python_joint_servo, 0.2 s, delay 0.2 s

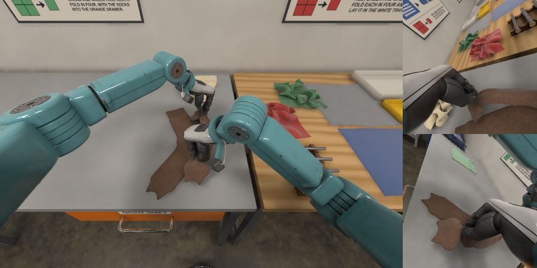R joints 50 14 -49 116 38 -90 15, 445 11 903, 0 0 -100, 63 77 0, 0, tips 15 38 125, 22 49 125, 4 47 125. L joints 86 10 -78 57 78 -54 -8, 639 -8 904, 0 0 -100, -62 79 0, 0, tips 15 -37 126, 22 -50 126, 4 -48 124. Torso joints 266. Base. Head 0 49. Camera 163 0 1318, 66 0 -75, 0 -100 0
right.servo_j([0.877, 0.251, -0.849, 2.017, 0.665, -1.571, 0.266])
right.gripper.move(0.000)
right.move_thumb(0.015, 0.038, 0.125)
right.move_index(0.022, 0.049, 0.125)
right.move_middle(0.004, 0.047, 0.125)
left.servo_j([1.500, 0.172, -1.355, 1.001, 1.361, -0.948, -0.132])
left.gripper.move(0.000)
left.move_thumb(0.015, -0.037, 0.126)
left.move_index(0.022, -0.050, 0.126)
left.move_middle(0.004, -0.048, 0.124)
torso.move(0.266)
base.move(0.000, 0.000, 0.000)
head.move(0.001, 0.850)

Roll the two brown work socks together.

right.servo_j([0.885, 0.159, -0.907, 1.950, 0.566, -1.570, 0.336])
right.move_thumb(0.021, 0.079, 0.102)
right.move_index(0.017, 0.022, 0.109)
right.move_middle(0.006, 0.034, 0.117)
left.servo_j([1.471, 0.270, -1.336, 1.073, 1.372, -0.952, -0.170])
left.move_thumb(0.021, -0.080, 0.102)
left.move_index(0.018, -0.022, 0.109)
left.move_middle(0.005, -0.037, 0.117)
